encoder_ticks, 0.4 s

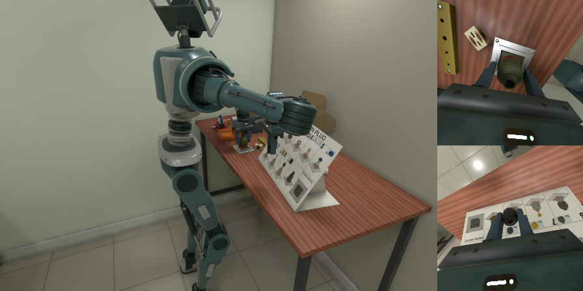R joints 78 61 -97 135 -106 82 -96, 308 -207 165, 1 0 -100, 14 99 0, 30. L joints 65 39 -102 118 -122 75 2, 322 121 51, 1 -1 -100, -99 -12 -1, 57. Torso joints 480. Base. Camera -174 -1050 674, 26 85 -46, 95 -31 -3
2940,2739,949,3586,837,2985,956,30,2785,2489,885,3387,661,2905,2070,57,480,0,0,2048

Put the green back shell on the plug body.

2941,2739,950,3586,839,2986,956,21,2697,2496,986,3387,629,2972,2614,57,479,0,0,2048
